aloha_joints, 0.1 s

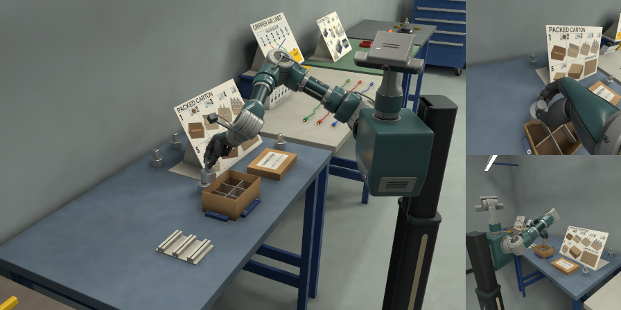R joints 118 24 -115 106 -106 97 -16, 577 -87 164, 43 8 -90, 20 -98 1, 16, tips 15 32 124, 24 63 125, 6 63 125, -10 42 56, -22 42 51. Torso joints 664. Base. Camera 522 1349 878, -1 -90 -43, -100 1 0
[2.053, 0.421, -2.005, 1.846, -1.845, 1.701, -0.285, 0.17, 0.015, 0.032, 0.124, 0.024, 0.063, 0.125, 0.006, 0.063, 0.125, -0.010, 0.042, 0.056, -0.022, 0.042, 0.051, 0.664, 0.000, 0.000, 0.000]

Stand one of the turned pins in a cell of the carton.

[2.052, 0.378, -1.984, 1.892, -1.806, 1.736, -0.205, 0.01, 0.018, 0.053, 0.116, 0.022, 0.053, 0.122, 0.006, 0.052, 0.120, -0.011, 0.043, 0.056, -0.021, 0.042, 0.051, 0.664, 0.000, 0.000, 0.000]
